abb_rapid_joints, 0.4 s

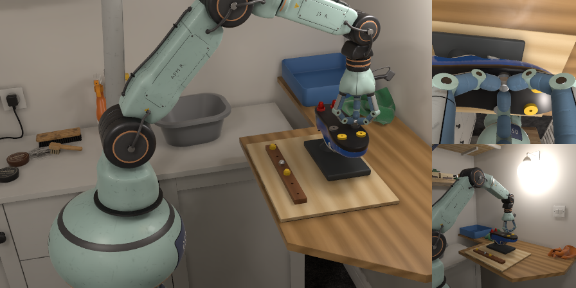R joints -15 30 78 -2 65 123, 547 141 1052, 0 0 -100, -30 -95 0, 11, tips 0 -13 132, 12 6 132, -12 7 132. Torso joints 291. Base. Camera 184 -1139 1690, 0 89 -46, 100 -4 -7
MoveAbsJ [-14.6,30.2,78.2,-2.2,64.9,122.7], vmax, fine, tool0;
g_MoveTo 11.0;
Set_thumb [0.0,-13.4,132.3];
Set_index [11.7,6.3,132.1];
Set_middle [-12.0,6.8,132.4];
Set_torso [290.8];
Set_base [0.0,0.0,0.0];

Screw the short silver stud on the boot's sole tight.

MoveAbsJ [-14.6,30.2,78.1,-2.2,65.1,160.3], vmax, fine, tool0;
g_MoveTo 9.1;
Set_thumb [0.0,-13.5,131.9];
Set_index [11.7,6.7,131.7];
Set_middle [-12.0,6.6,131.9];
